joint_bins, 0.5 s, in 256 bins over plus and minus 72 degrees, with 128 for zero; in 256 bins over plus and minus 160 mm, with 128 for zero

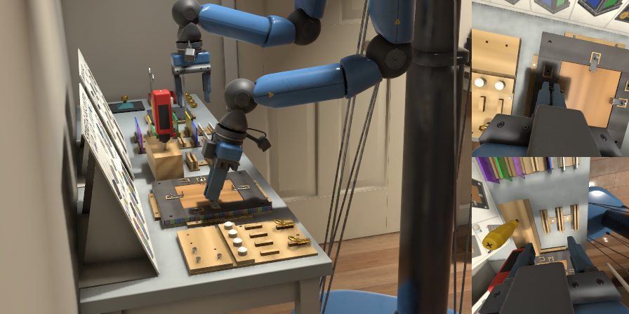R joints -11 8 100 0 -108 92, 475 -139 185, -1 0 -100, -99 -16 1, 64. L joints -4 -7 91 -4 -64 12, 459 204 55, 34 4 -94, 12 -99 0, 8. Torso joints 815. Base. Camera 526 1508 585, -9 -94 -33, -99 11 -5

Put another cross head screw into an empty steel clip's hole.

128 128 128 128 128 128 173 126 129 126 126 129 130 0 128 128 128 128
